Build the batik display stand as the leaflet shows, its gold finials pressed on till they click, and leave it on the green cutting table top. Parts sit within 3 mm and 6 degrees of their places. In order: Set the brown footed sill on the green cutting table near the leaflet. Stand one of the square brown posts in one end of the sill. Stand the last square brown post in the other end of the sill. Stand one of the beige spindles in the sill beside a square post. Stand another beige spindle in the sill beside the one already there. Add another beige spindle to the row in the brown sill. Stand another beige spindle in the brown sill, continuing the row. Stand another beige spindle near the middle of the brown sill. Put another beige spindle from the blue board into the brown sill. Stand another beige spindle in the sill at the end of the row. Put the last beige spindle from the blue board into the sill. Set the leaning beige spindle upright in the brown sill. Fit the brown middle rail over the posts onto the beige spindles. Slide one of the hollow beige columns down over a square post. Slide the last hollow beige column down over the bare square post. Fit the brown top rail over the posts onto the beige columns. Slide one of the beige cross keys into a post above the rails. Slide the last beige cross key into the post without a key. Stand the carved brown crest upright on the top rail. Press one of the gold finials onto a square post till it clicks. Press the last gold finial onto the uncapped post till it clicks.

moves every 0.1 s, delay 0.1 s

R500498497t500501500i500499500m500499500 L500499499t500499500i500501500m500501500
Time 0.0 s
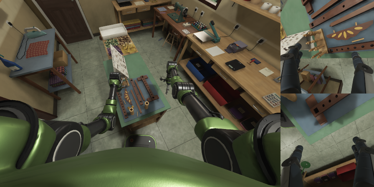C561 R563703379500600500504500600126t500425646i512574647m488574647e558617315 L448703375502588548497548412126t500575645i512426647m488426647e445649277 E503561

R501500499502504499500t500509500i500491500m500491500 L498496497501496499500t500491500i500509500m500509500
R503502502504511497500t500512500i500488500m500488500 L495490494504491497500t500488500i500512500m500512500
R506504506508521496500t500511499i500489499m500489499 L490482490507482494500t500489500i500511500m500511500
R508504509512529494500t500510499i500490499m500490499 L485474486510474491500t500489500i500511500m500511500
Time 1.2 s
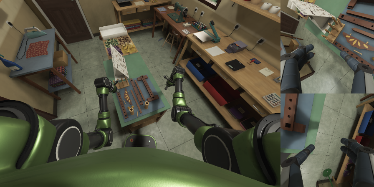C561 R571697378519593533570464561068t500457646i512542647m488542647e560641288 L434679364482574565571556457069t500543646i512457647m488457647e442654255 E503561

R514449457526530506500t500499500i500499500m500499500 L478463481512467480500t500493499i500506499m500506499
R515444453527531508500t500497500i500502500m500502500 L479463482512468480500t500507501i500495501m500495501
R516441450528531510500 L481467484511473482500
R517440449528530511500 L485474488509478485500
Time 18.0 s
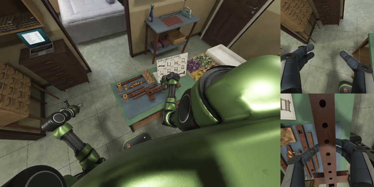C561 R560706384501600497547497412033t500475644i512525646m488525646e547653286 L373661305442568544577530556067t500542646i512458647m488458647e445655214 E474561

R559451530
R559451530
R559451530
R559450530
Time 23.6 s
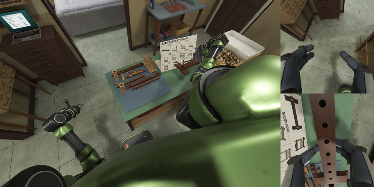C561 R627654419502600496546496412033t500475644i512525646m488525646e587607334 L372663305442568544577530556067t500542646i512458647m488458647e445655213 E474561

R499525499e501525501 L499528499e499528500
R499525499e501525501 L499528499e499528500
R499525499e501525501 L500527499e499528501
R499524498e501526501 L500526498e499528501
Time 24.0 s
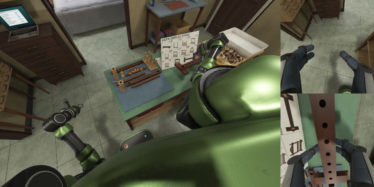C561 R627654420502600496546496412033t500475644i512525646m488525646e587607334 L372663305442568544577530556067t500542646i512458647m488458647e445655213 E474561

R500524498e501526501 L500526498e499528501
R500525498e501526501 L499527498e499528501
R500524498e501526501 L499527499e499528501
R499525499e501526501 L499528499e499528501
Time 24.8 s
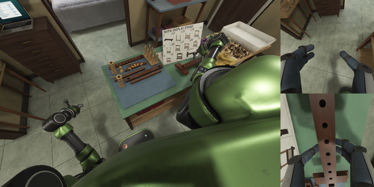C561 R627654420502600496546496412033t500475644i512525646m488525646e587607334 L372662305442568544577530556067t500542646i512458647m488458647e445655213 E474561

R499512498e501517501 L499514499e498520502
R499507498e501511501 L499510499e498513502
hold
hold
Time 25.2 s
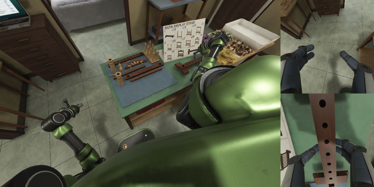C561 R627653419502600496546496412033t500475644i512525646m488525646e587607334 L372661305442568544577530556067t500542646i512458647m488458647e445655214 E474561

hold
R500498499
hold
hold
hold
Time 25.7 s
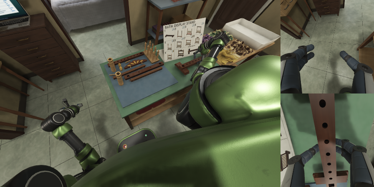C561 R627652420502600496546496411033t500475644i512525646m488525646e587607334 L372661305442568544577530556067t500542646i512458647m488458647e445655214 E474561

R499503500
R498507501501500500500
R498507501
hold
R499499500
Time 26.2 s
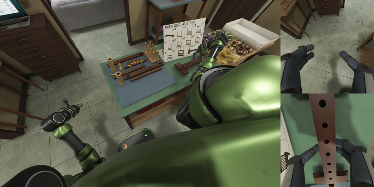C561 R627655420502600497546496411033t500475644i512525646m488525646e587607334 L372661305442568544577530556067t500542646i512458647m488458647e445655214 E474561

hold
hold
Rt500531487
R499499498
R499501498
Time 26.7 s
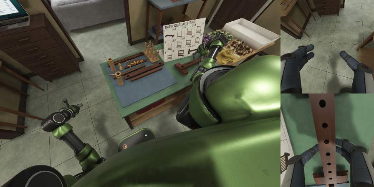C561 R626655421502600497546496411033t500475644i512525646m488525646e587607334 L372661305442568544577530556067t500542646i512458647m488458647e445655214 E474561

R499503498
R499504498501500501500
R499505498
R499505498
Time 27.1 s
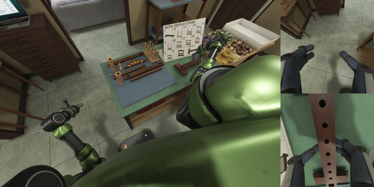C561 R626657420501600497546497411033t500475644i512525646m488525646e587607334 L372661305442568544577530556067t500542646i512458647m488458647e445655214 E474561

R499505499
R499505499
R499505499
R499503499
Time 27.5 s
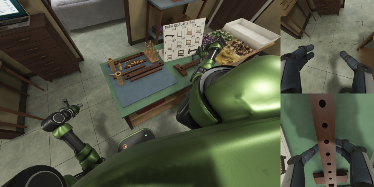C561 R626660420501600497546497411033t500475644i512525646m488525646e587607334 L372661305442568544577530556067t500542646i512458647m488458647e445655214 E474561

hold
R499497498
hold
hold
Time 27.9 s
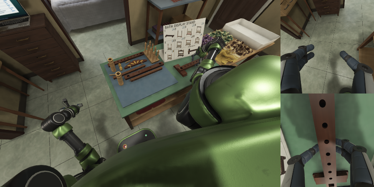C561 R626660421501600498546498411033t500475644i512525646m488525646e587607334 L372661305442568544577530556067t500542646i512458647m488458647e445655214 E474561

hold
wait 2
R500498499t500521493i500480493m500480493
R500497499t500505499i500495499m500495499
Rt500499500i500501500m500501500
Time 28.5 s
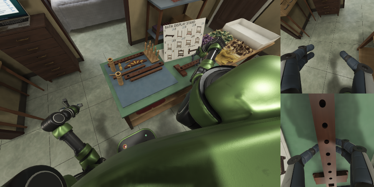C561 R626660420501600498546498411034t500474645i512525646m488525646e587608334 L372661305442568544577530556067t500542646i512458647m488458647e445655214 E474561

R499494499t500498500i500502500m500502500
R499485499t500497500i500503500m500503500
R499474499t500495500i500505500m500505500
R499464499501501499500t500491500i500509500m500509500
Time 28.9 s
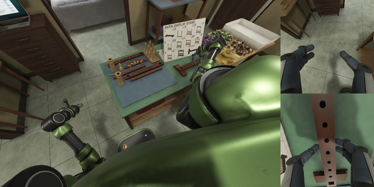C561 R626658421501600498546498411040t500471645i512528647m488529647e587607334 L372661305442568544577530556067t500542646i512458647m488458647e445655214 E474561

R496461498501501497500
R483464495503502494500
R466470490503502492500
R445479484504501493500t500499501
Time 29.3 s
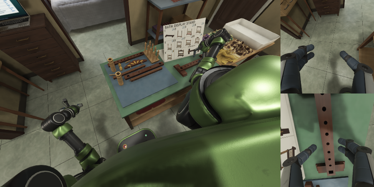C561 R624646420505600500545498411056t500463645i512536647m488536647e585608334 L372661305442568544577530556067t500542646i512458647m488458647e445655214 E474561

R431485479503501495500
R422490476502500497500
R419493475
R417496476500499501500
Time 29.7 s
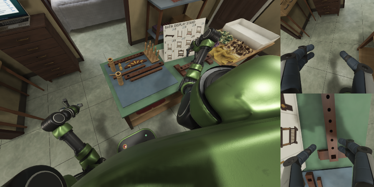C561 R603641414511599504544498410057t500462646i512537647m488537647e573624328 L373661305442568544577530556067t500542646i512458647m488458647e445655214 E474561

R418498476
R417498476500498502500
R418498475500498502500
R418498475500498502500
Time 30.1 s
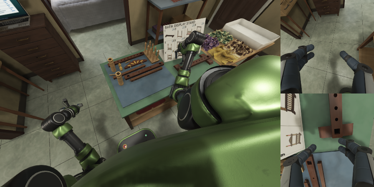C561 R576640406510599504545499411057t500462646i512537647m488537647e560634322 L373661305442568544577530556067t500542646i512458647m488458647e445655214 E474561

R418499475500498502500
R418500475501498502500
R418500475501498502500
R419501475501498501500
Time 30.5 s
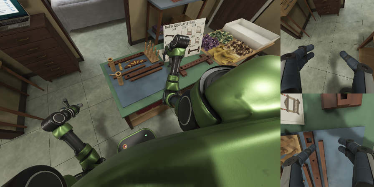C561 R549640398508599505547501412057t500462646i512537647m488537647e548640316 L373661305442568544577530556067t500542646i512458647m488458647e445655214 E474561

R419503476501499500500
R421508477502500497500
R427514478503501494500
R449520484503502492500
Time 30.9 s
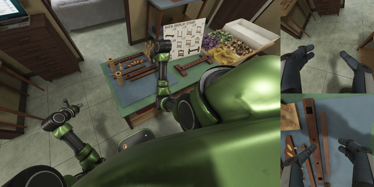C561 R523642391510599507548502412057t500462646i512537647m488537647e537644309 L373661305442568544577530556067t500542646i512458647m488458647e445655214 E474561

R472523491502502492500
R491518497
R499511499501501497500
hold
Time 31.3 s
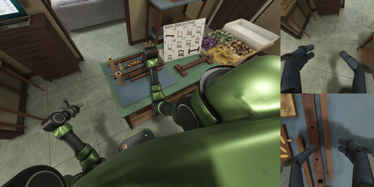C561 R514648388518598509547500411057t500462646i512537647m488537647e531647303 L373661305442568544577530556067t500542646i512458647m488458647e446655214 E474561

hold
R500499499
hold
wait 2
R501500500
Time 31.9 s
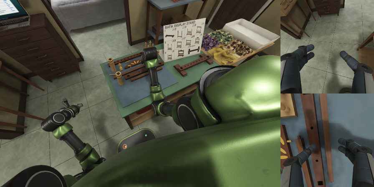C561 R514649388519598510546500411057t500462646i512537647m488537647e531647302 L373661305442568544577530556067t500542646i512458647m488458647e445655214 E474561

R502500501
hold
hold
hold
R500499499
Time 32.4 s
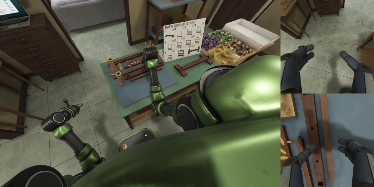C561 R514649388519598510546500411057t500462646i512537647m488537647e531647302 L373661305442568544577530556067t500542646i512458647m488458647e445655214 E474561

hold
R502505499498499499500t500509500i500492500m500492500
R505517499495499498500t500512500i500488500m500488500
R507525498494499497500t500512500i500488500m500488500
R506526498t500505498i500496499m500497499
R505519497498500499500t500516495i500488497m500488497
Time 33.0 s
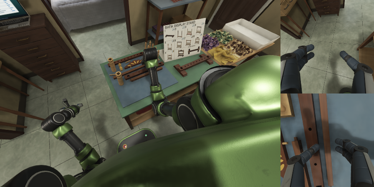C561 R515653388520598506547496412037t500473646i512527647m488527647e532647302 L373661305442568544577530556067t500542646i512458647m488458647e445655214 E474561

R504510495t500504499i500497499m500497499
R504503494t500514495i500489497m500488497
Rt500509497m500492498
R501501497501500501500t500506499i500495500m500495500
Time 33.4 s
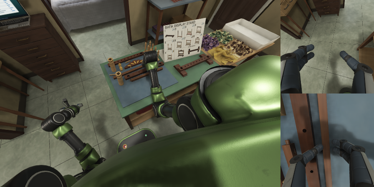C561 R516658387521598504547494412020t500482643i512519645m488519645e533648299 L373661305442568544577530556067t500542646i512458647m488458647e445655214 E474561

R500500500503500502500t500488505i500507503m500506503
R499503501505500502500t500486505i500508503m500508503
R499506502505500502500t500486505m500508503
R499506502504500502500t500496501m500502500
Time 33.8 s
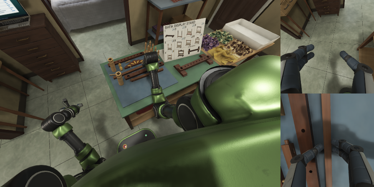C561 R517658387520598506547496412024t500479645i512520646m488520647e533649297 L373661305442568544577530556067t500542646i512458647m488458647e445655214 E474561

Rt500501499
hold
hold
hold
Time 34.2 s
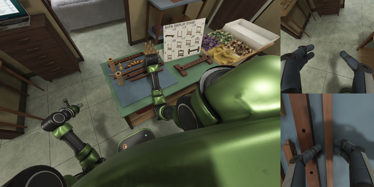C561 R516660388518598510547500412027t500478645i512522647m488522647e534650296 L373661305442568544577530556067t500542646i512458647m488458647e445655215 E474561

Rt500498501
Rt500501501i500496500m500496500
Rt500503501i500495500m500495500
Rt500503501i500495500m500495500
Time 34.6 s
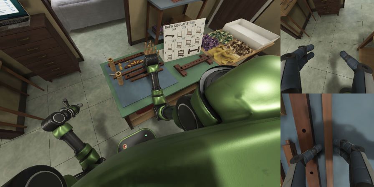C561 R516660388518598510547500412024t500479645i512521647m488521647e534650295 L373661305442568544577530556067t500542646i512458647m488458647e445655215 E474561

Rt500504500i500501500m500495500
Rt500505500i500502500m500495500
Rt500503500m500495500
Rt500508497i500492498m500494498
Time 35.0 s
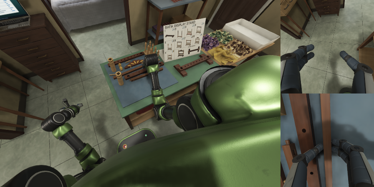C561 R516660388518598510547500412018t500483646i512520647m488517647e534650295 L373661305442568544577530556067t500542646i512458647m488458647e445655214 E474561

Rt500516492i500485495m500487494
Rt500522488i500481493m500481491
hold
Rt500520490i500482493
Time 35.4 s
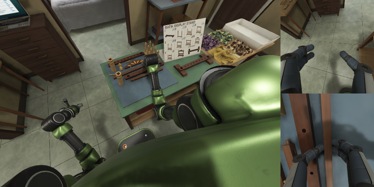C561 R516660388518598510547500412014t500486644i512518646m488516647e534650295 L373661305442568544577530556067t500542646i512458647m488458647e445655214 E474561

Rm500480491
Rt500519491
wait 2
R501489499500499499500
R504479500498497498500
R516468503495490491500
R531464507491484484500
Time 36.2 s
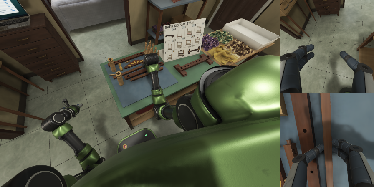C561 R516658388519598510548500412014t500486644i512517646m488516647e534649297 L373661305442568544577530556067t500542646i512458647m488458647e445655214 E474561

R547466512488478475500
R557470515487476470500
R563476517487475466500
R566479517488475465500
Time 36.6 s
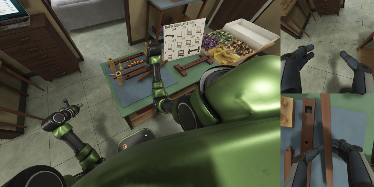C561 R529647391539592505562478425014t500486644i512517646m488516647e533644308 L373661305442568544577530556067t500542646i512458647m488458647e445655214 E474561

R566481517488475464500
R567481517488476464500
R566482517487476464500
R566482516484476465500
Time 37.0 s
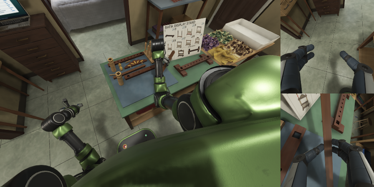C561 R552640397570570510564443448014t500486644i512517646m488516647e535641314 L373661305442568544577530556067t500542646i512458647m488458647e445655214 E474561

R564482516481476466500
R563482514478477467500
R561482513475478469500
R560482512473480471500
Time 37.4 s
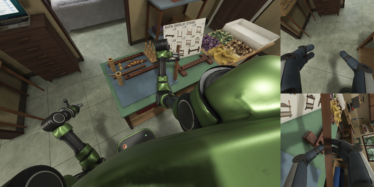C561 R573634403588542520546414478014t500486644i512517646m488516647e538641315 L373661305442568544577530556067t500542646i512458647m488458647e445655214 E474561

R559481511470481472500
R558481510468482474500
R556482510466483476500
R555482509464485477500
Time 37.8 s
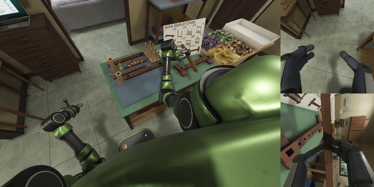C561 R593628408593521531517403515014t500486644i512517646m488516647e543640317 L373661305442568544577530556067t500542646i512458647m488458647e445655214 E474561

R554482509463486478500
R554482509462487479500t500519492i500482493m500480491
R553482509461488480500
R553483509461489481500
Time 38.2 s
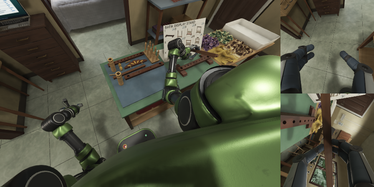C561 R611622412591511540487416553014t500486644i512517646m488516646e549637321 L373661305442568544577530556067t500542646i512458647m488458647e445655214 E474561

R552485508460489482500
R551488508460490483500
R549491508459490485500
R546495507460491487500
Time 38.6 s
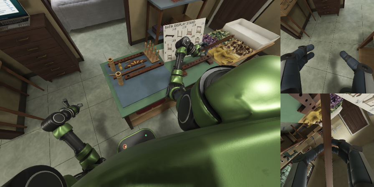C561 R628617415588512546464452580014t500485644i512517646m488516646e555633325 L373661305442568544577530556067t500542646i512458647m488458647e445655214 E474561

R538498506466493490500
R529500504473495492500
R516500502484497495500
R507500500492498498500
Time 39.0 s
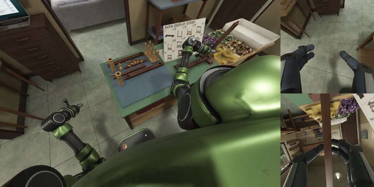C561 R641617418586519547453492588014t500485644i512517646m488516646e561629328 L373661305442568544577530556067t500542646i512458647m488458647e445655214 E474561

hold
hold
hold
hold
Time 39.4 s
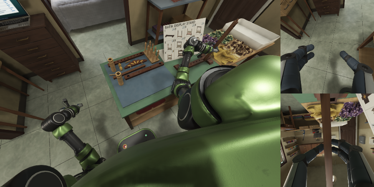C561 R643617419585521547452499587014t500485644i512517646m488516646e562628328 L373661305442568544577530556067t500542646i512458647m488458647e445655214 E474561

hold
R499498498
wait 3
B500499500
B501491501
B503477503
B505461505
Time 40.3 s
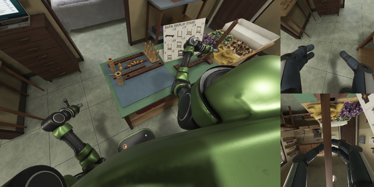C561 R644617419585521548452499588014t500485644i512517646m488516646e563628328 L373661305442568544577530556067t500542646i512458647m488458647e446655215 E474561

B506451505
R505504502 B506449505
B505456505
B504469504
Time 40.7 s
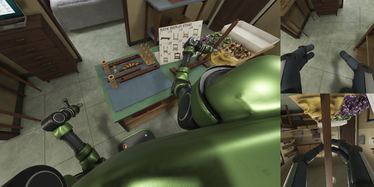C561 R643618418585521547452499588014t500485644i512517646m488516646e561628328 L373661305441568544577530556067t500542646i512458647m488458647e445655214 E474561

B502485502
hold
hold
hold
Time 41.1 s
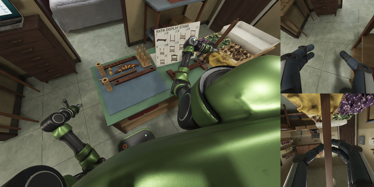C562 R642617418585521547452499588014t500485644i512517646m488516646e561629327 L372661304441568544577530556067t500542646i512458647m488458647e444655213 E474561

Rt500518492m500480490
hold
hold
hold
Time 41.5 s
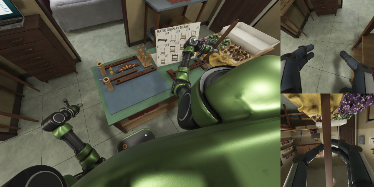C561 R643617419585521547452499588014t500485644i512517646m488515646e562628328 L373661305442568544577530556067t500542646i512458647m488458647e445655214 E474561

hold
hold
hold
hold
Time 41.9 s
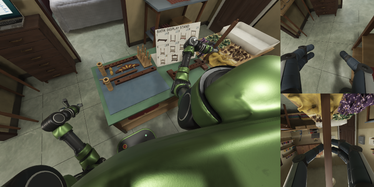C561 R643617418585521547452499588014t500485644i512517646m488515646e562628328 L373661305442568544577530556067t500542646i512458647m488458647e445655214 E474561

R499504501
R499508503
R498509504
R499505502
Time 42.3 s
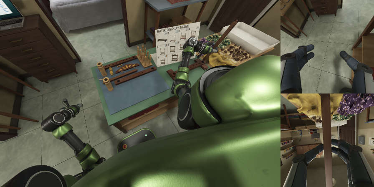C561 R643619419585521547452499588014t500485644i512517646m488515646e562628328 L373661305442568544577530556067t500542646i512458647m488458647e445655214 E474561

hold
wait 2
R499501499497499499500
R499504499495499499500
R499505499495499499500
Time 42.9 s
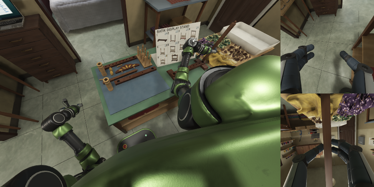C561 R643620420585521548451499587014t500485644i512517646m488515646e562628328 L373661305442568544577530556067t500542646i512458647m488458647e445655214 E474561

hold
hold
hold
hold
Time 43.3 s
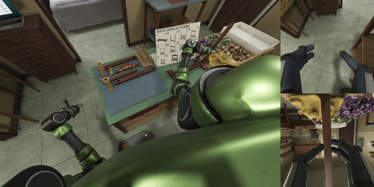C561 R643622420585523547451504587014t500485644i512517646m488515646e562628328 L373661305442568544577530556067t500542646i512458647m488458647e445655214 E474561

R499499499
R499501499
R499502499
R499503498
R499504498
R499504498
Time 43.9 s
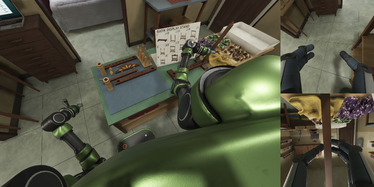C561 R643623420585522547451504587014t500485644i512517646m488515646e561628328 L373661305442568544577530556067t500542646i512458647m488458647e445655214 E474561

R499504499
R499504499
R500505499
R500505499
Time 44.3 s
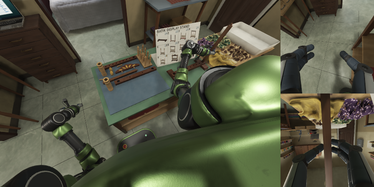C561 R643625420585522547451504587014t500485644i512517646m488515646e561629328 L373661305442568544577530556067t500542646i512458647m488458647e445655214 E474561

R500505499
R499505498t500518493i500482492m500480491
R499505498499500500500
R499505499
